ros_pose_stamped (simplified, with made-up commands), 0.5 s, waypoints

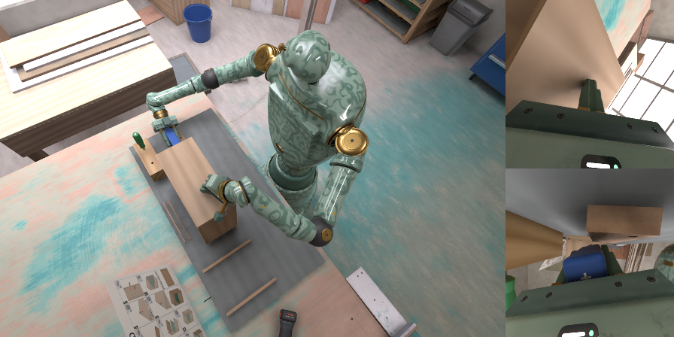R 538 -318 63, 9 90 -42, -96 -2 -27, 42. L 558 73 305, 36 -62 -69, 34 -60 72, 0. Base. Camera 647 444 1183, -28 -35 -89, -83 56 4
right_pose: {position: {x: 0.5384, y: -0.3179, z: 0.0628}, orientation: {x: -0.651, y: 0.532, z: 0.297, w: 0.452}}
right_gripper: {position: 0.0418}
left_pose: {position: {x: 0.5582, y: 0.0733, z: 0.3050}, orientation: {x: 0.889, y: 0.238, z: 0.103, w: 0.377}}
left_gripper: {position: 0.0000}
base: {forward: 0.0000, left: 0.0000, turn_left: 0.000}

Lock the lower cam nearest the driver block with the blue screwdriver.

right_pose: {position: {x: 0.5404, y: -0.3065, z: 0.0622}, orientation: {x: -0.649, y: 0.533, z: 0.300, w: 0.452}}
right_gripper: {position: 0.0320}
left_pose: {position: {x: 0.5589, y: 0.0734, z: 0.2948}, orientation: {x: 0.893, y: 0.239, z: 0.098, w: 0.368}}
left_gripper: {position: 0.0004}
